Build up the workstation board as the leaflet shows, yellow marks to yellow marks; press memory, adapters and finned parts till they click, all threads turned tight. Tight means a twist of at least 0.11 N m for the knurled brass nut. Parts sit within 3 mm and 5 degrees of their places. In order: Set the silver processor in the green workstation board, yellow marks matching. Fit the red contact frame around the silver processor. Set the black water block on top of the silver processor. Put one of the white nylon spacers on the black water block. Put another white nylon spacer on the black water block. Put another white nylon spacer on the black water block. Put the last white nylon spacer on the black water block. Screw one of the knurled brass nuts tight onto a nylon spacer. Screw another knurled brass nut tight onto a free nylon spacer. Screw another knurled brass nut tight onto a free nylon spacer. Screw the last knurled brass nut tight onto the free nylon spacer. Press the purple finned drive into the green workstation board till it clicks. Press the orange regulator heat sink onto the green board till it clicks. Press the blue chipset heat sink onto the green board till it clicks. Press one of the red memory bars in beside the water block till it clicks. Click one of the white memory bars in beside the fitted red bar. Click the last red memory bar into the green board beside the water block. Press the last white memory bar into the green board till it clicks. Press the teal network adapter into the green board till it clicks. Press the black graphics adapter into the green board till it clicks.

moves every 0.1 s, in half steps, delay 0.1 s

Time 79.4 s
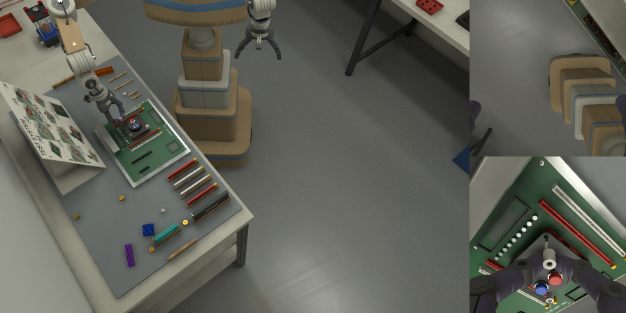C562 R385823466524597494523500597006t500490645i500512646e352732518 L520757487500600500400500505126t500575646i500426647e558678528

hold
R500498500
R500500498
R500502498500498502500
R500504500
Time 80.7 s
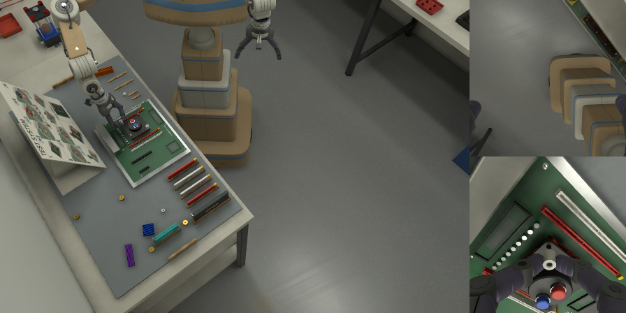C562 R384827465523597495522500598006t500490645i500513646e355735517 L520757487500600500400500505126t500575646i500426647e558678528

R498508502
R498508502
R501494504
hold
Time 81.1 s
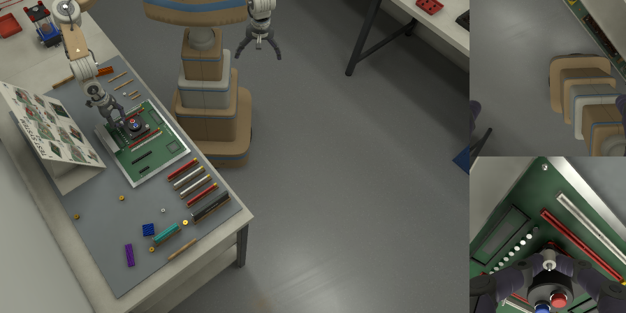C562 R384829465523597495522500598006t500490645i500513646e355736517 L520757487500600500400500505126t500575646i500426647e558678528

hold
hold
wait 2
R498492502
R498490502
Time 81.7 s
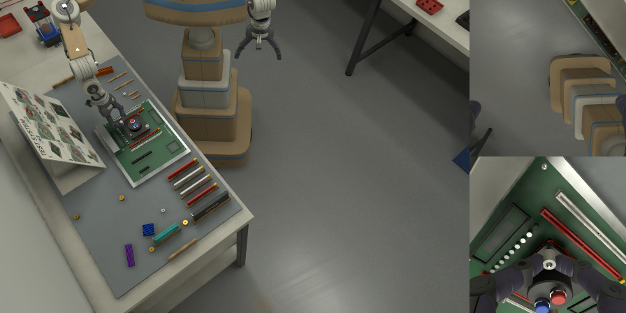C562 R385828466523597495522500598006t500490645i500512646e355736517 L520757487500600500400500505126t500575646i500426647e558678528

hold
hold
hold
R499496504500502500500
hold
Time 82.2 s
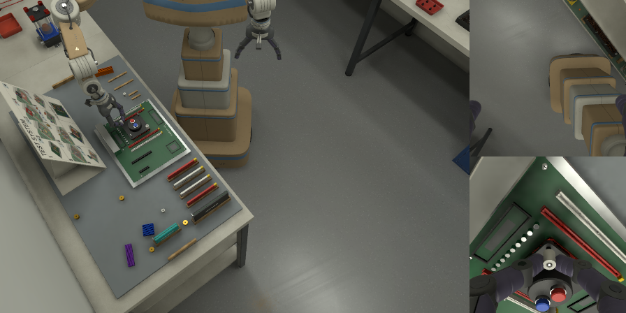C562 R384828465523597495522500598006t500490645i500513646e355735517 L520757487500600500400500505126t500575646i500426647e558678528

R499498504
R499504504
R498506502
R498508502
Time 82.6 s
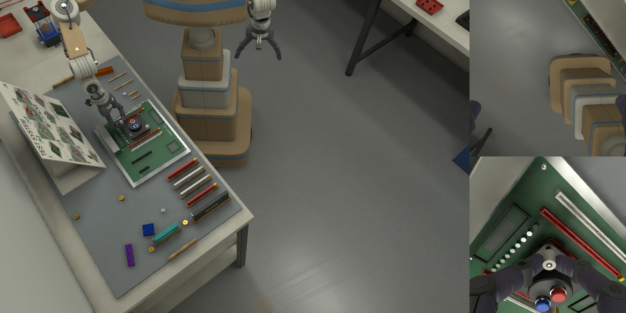C562 R384828466523597495523500597006t500490645i500512646e355735517 L520757487500600500400500505126t500575646i500426647e558678528

R499508504
R499508504
R499506504
hold
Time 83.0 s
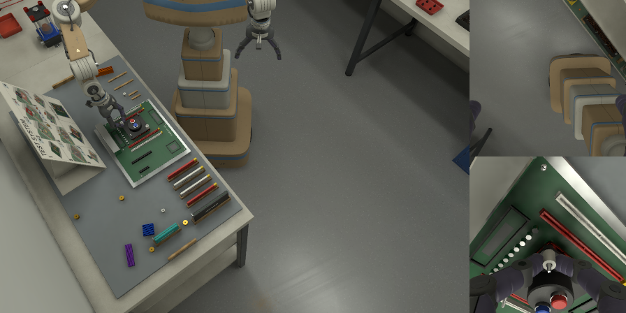C562 R384830466523597495522500597006t500490645i500513646e355737517 L520757487500600500400500505126t500575646i500426647e558678528

R501496504
hold
hold
hold
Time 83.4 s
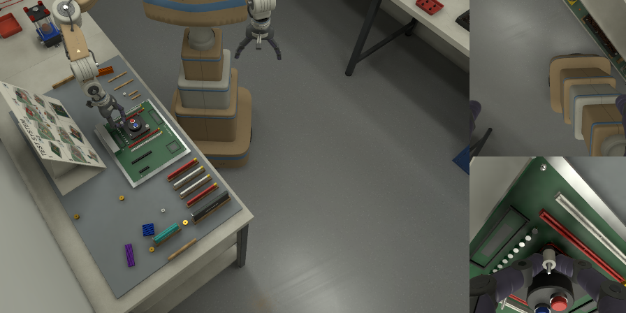C562 R385830466523597495523500597006t500490645i500512646e355737517 L520757487500600500400500505126t500575646i500426647e558678528

hold
R498498502
Ri500486494
R499498504500500498500t500504498i500493498
Rt500499500i500501500
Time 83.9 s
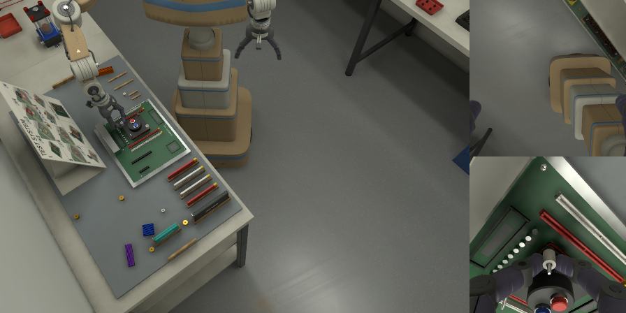C562 R384830466523597495522500597006t500490645i500512646e355737517 L520757487500600500400500505126t500575646i500426647e558678528

Rt500497500i500503500
Rt500496500i500504500
hold
hold
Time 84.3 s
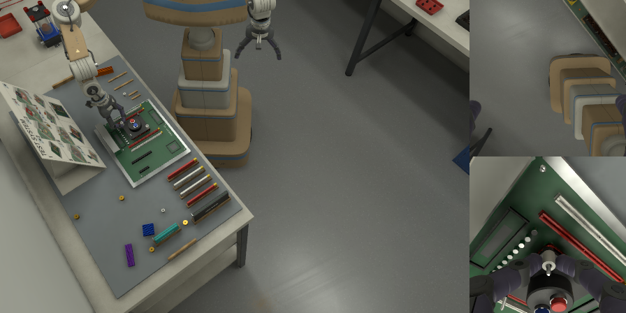C562 R384830466524597495523500597012t500487645i500515646e355737517 L520757487500600500400500505126t500575646i500426647e558678528

Rt500498500
Rt500498500
R500490502
R500482502t500498500
R501470506i500501500
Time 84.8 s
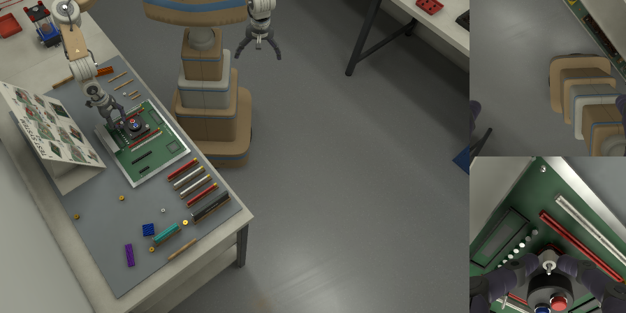C562 R384829466524597495523500597017t500483645i500517646e355737517 L520757487500600500400500505126t500575646i500426647e558678528

R500458512500502502500t500497500i500503500
R497450527501504504500
R495452550503506507500
R492464575504508511500
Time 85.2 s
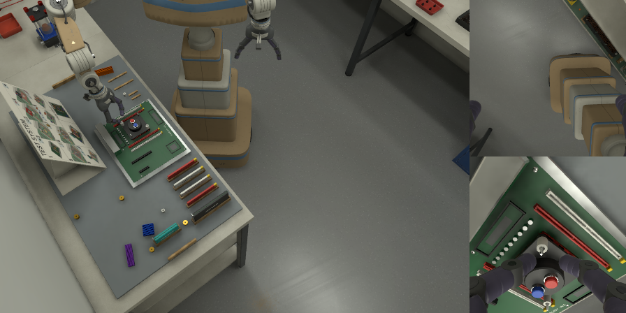C562 R384821469522597494525500597023t500480645i500519646e351732519 L520757487500600500400500505126t500575646i500426647e558678528

R491478591505508513500
R489490604507510513500
R487498606507512515500
R489512602507512515500
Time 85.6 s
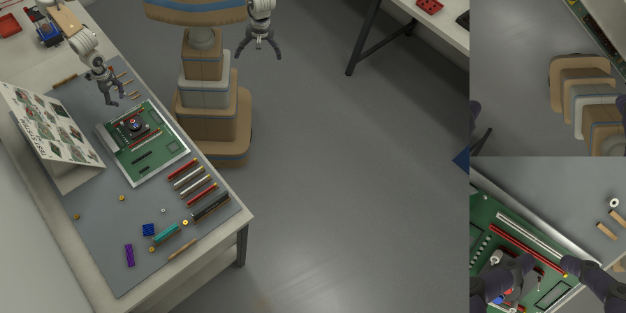C562 R381818488512599496531500595023t500480645i500520646e341729527 L520757487500600500400500505126t500575646i500426647e558678528

R490526598507510515500e486508513
R491534583506508511500
R494536564506506509500
R496530543505504505500
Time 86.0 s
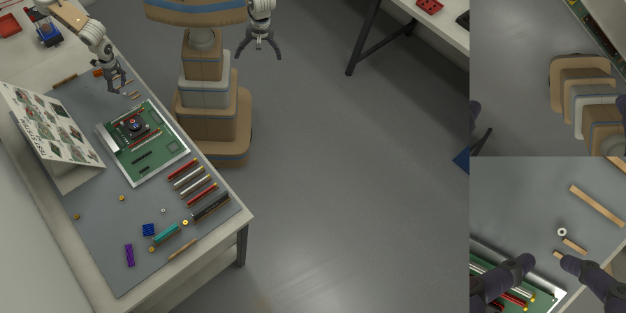C562 R379824506503600499538500593023t500480645i500520646e336731532 L520757487500600500400500505126t500575646i500426647e557679529

R499520525
R500510510
hold
hold
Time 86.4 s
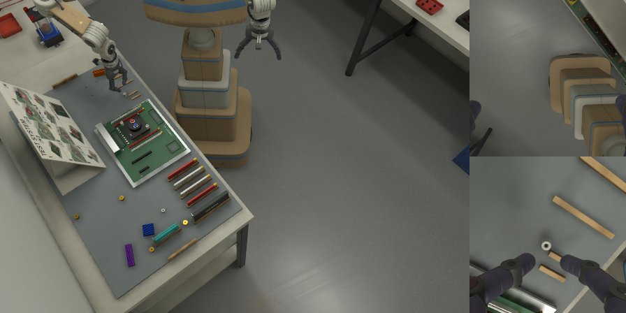C562 R378828511501600500539499592023t500480645i500520646e336734532 L520757487500600500400500505126t500575646i500426647e557679529

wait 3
R502496500
hold
hold
R502498502
hold
Le500494492
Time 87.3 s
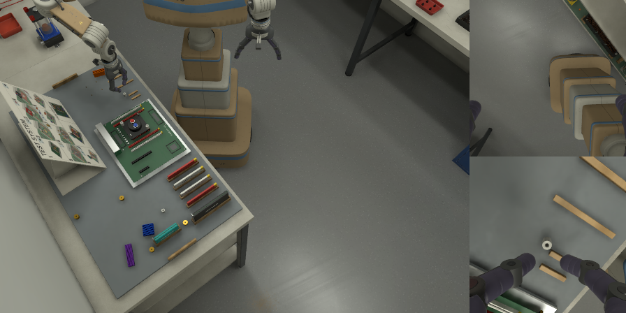C562 R379828510501600501539499592023t500480645i500520646e336734532 L520757487500600500400500505126t500575646i500426647e557679529

R500504502
R502512502
R502526502498500502500
R504536501
